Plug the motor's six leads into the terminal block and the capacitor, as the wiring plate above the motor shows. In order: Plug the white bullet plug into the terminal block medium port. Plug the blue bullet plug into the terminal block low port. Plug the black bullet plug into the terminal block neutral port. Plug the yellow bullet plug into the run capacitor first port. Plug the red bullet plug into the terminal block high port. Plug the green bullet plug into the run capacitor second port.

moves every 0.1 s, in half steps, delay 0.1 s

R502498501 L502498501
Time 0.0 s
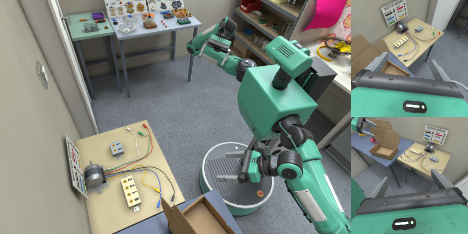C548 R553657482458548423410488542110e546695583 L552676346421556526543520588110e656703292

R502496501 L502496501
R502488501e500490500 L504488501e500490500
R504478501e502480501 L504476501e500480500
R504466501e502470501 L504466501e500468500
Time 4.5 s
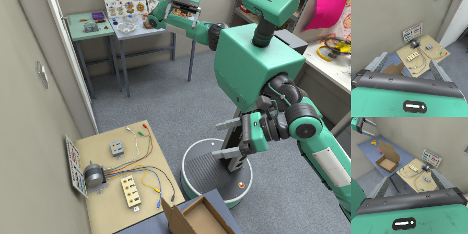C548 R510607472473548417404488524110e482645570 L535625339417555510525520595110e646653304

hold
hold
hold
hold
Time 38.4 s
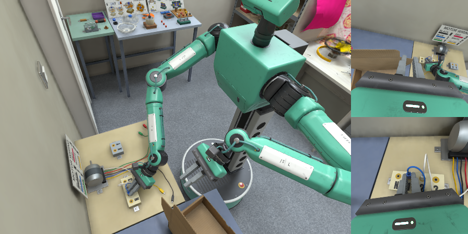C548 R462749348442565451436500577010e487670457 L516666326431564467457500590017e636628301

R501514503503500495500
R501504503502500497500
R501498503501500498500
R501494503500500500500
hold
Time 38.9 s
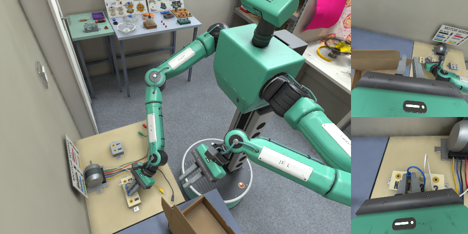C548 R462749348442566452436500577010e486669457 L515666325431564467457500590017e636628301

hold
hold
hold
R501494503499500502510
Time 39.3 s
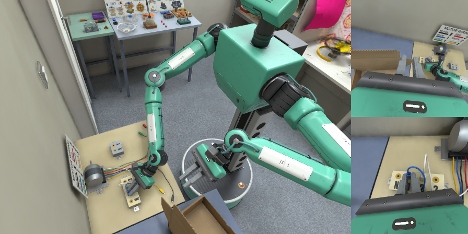C548 R462749348443566452436500577010e486669457 L515666325431564467457500590017e636628301

R501494503499500502507
hold
hold
hold
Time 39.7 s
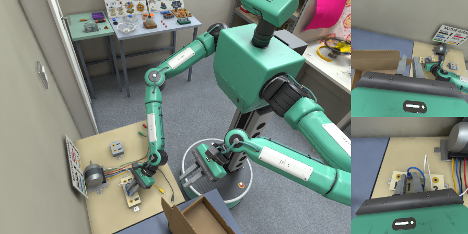C548 R462748348442566452436500577017e486669458 L516666326431564467457500590017e636628301

hold
hold
R509490508
R518480516
R533464527498500499500e480474513
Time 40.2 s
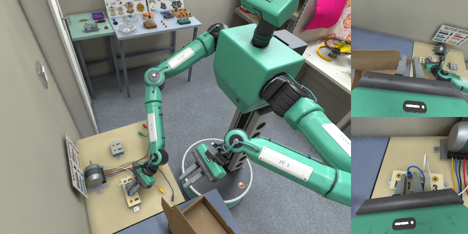C548 R463747349442566452436500577017e485669458 L515666325431564467457500590017e636628301

R546456533498504496500
R540462527493514489500
R531478514488522481500
R525486509486526477500
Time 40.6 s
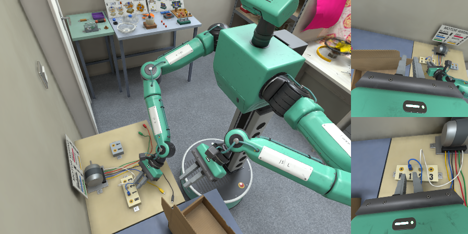C548 R471740354443567453441507581017e481664462 L516666326431564467457500590017e636628301

R524490507486526477500
R522490506486526477500
R523490505486526477500
R524490503485524479500
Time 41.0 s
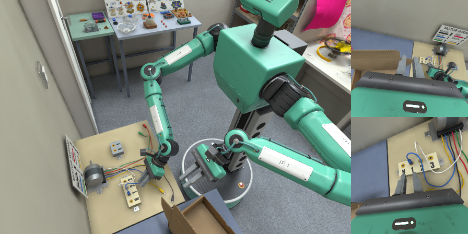C548 R475738355446572457461525589017e481667464 L515666325431564467457500590017e636628301

R524492503485526479500
R524494503486526477500
R525494501486526477500
R525494501485526479500
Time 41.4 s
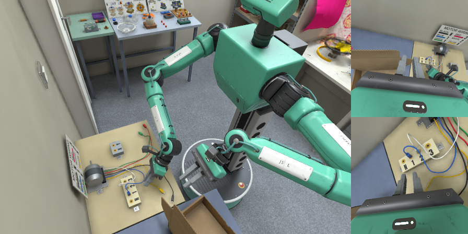C548 R481736355451577459485539591017e482671465 L516666326431564467457500590017e636628301

R525492501485524479500
R526494500486524477500
R524496499486526477500
R525496497485526479500
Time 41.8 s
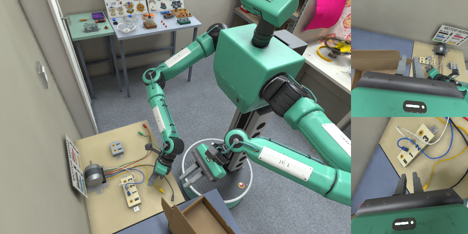C548 R486735355456580459510549587017e484676466 L515666326431564467457500590017e636628301

R525496497485526479500
R527496498486526477500
R527496498486526477500
R525498497485524479500
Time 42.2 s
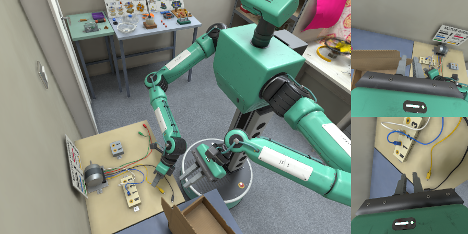C548 R491735354462583459535554576017e486681466 L516666326431564467457500590017e636628301

R524498496485524479500
R525498497486526477500
R525498497486526477500
R524500496485526479500e514522499
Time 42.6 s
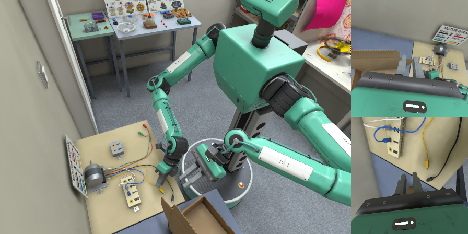C548 R497734353468584457558554561017e489687466 L515666326431564467457500590017e636628301

R522500495485526479500
R522498495485526479500
R524500496486526477500
R522500495486526477500
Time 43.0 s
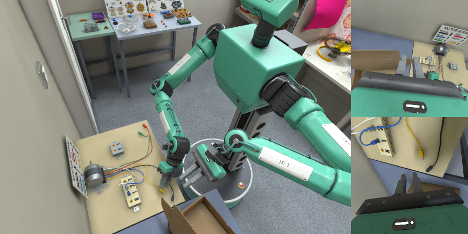C548 R501735351473584453577548542017e493693467 L515666326431564467457500590017e636628301

R522500495485524479500
R521500496485524479500
R519502495485526479500
R519502495486526477500
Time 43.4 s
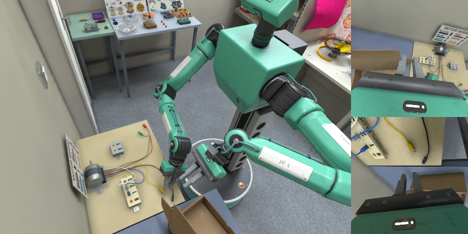C548 R506735350478583449590537521017e497699468 L515666326431564467457500590017e636628301

R517502496486526477500
R515502495485526479500
R515502498485526479500
R513502498485524479500
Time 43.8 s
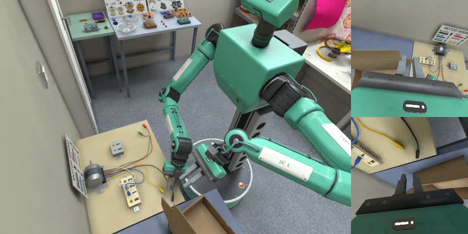C548 R509736348482580443598520497017e505707470 L515666326431564467457500590017e636628301

R511502497485524479500
R511504497487524480500
R510504499490522482500
R510506499491514488500
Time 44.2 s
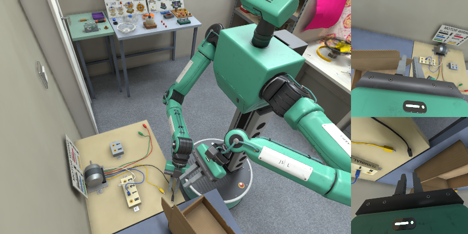C548 R511737347483578439598505480017e509712471 L515666326431564467457500590017e636628301

R506506499494508494500
R503506502
hold
hold
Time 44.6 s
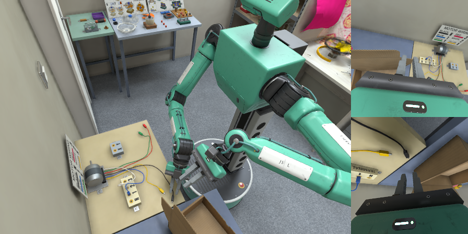C548 R512739347484577438597500474017e513715472 L515666326431564467457500590017e636628301

hold
R501504503500496500505
R501514503500490500500
R499530502498484499500
R498544503498480499500
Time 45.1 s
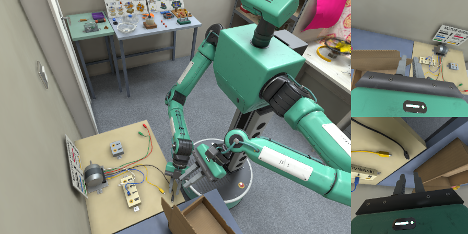C548 R512741347487577437598500479022e512715473 L516666326431564467457500590017e636628301

R500550504500484500500
R501546503500490500500
R503536502e502500501
R502528504
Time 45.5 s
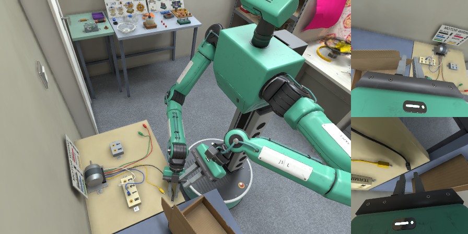C548 R512752347494576436599500489022e512716475 L515666326431564467457500590017e636628301

R501520503
R501514503
hold
hold
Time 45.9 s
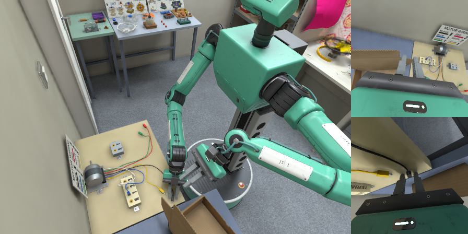C548 R512756347494576436599499489022e512716475 L516666326431564467457500590017e636628301

hold
R501498503500500500478
hold
hold
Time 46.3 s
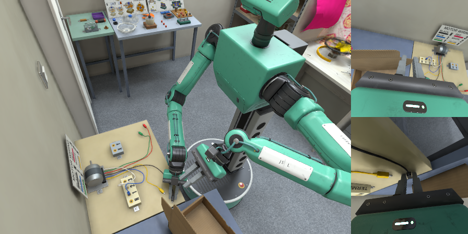C548 R512756347494577436599499489011e512716475 L516666326431564467457500590017e636628301

hold
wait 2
R501486503
R501472506499498502500
R499458509503494507500
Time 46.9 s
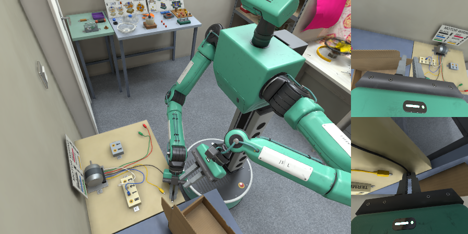C548 R512754347494576436599500490010e512716475 L515666326431564467457500590017e636628301

R498452511507488511500
R495460511510480518500
R494472510511476523500
R494478510513474525500
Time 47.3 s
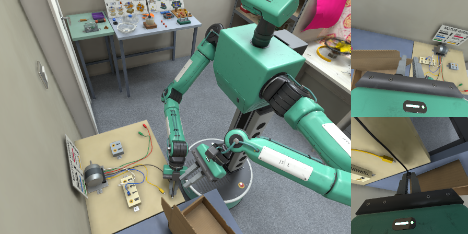C548 R511746349492580440599513504010e505710474 L515666326431564467457500590017e636628301

R495480509513474525500
R494482510513474525500
R494482510514476523500
R492484509514476523500
